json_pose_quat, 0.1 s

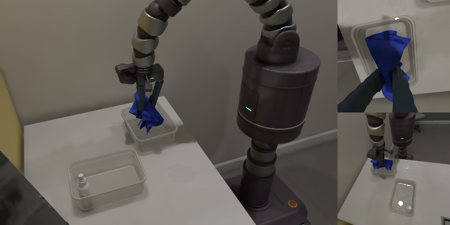R 564 -84 140, 0 -17 -98, 100 4 -1, 18. Camera 836 926 835, -29 -77 -57, -93 36 -2
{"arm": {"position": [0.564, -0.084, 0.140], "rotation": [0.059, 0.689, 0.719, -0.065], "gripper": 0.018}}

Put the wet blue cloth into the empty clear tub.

{"arm": {"position": [0.564, -0.084, 0.101], "rotation": [0.060, 0.693, 0.716, -0.063], "gripper": 0.000}}
